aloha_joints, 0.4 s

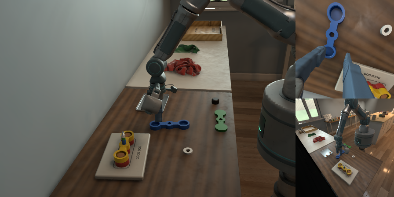R joints -8 49 99 3 31 -12, 590 87 83, 0 3 -100, -29 96 3, 52. Torso joints 272. Base. Camera 233 1086 725, 33 -83 -45, -94 -35 -6
[-0.141, 0.860, 1.734, 0.058, 0.540, -0.205, 0.58, 0.272, 0.000, 0.000, 0.000]

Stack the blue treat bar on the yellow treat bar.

[-0.073, 0.889, 1.841, 0.002, 0.414, -0.242, 0.58, 0.272, 0.000, 0.000, 0.000]
